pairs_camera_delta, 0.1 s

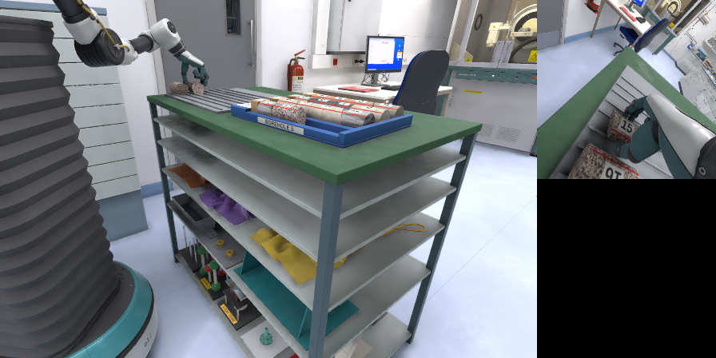R -307 -389 1197, -1 91 41, 79 -24 56, 45, tips 15 17 124, 24 77 125, 6 77 125, -10 40 66, -21 39 59. Base. Camera 1060, 1 -91 -41

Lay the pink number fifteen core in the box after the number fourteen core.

position x=+0 y=+0 z=+0 grip=-18 thumb thumb_x=+3 thumb_y=+36 thumb_z=-11 index index_x=-2 index_y=-18 index_z=-4 middle middle_x=-1 middle_y=-17 middle_z=-5 ring ring_x=+0 ring_y=+0 ring_z=-3 little little_x=+0 little_y=+0 little_z=-3 | base forward=+0 left=+0 turn_left=+0.0
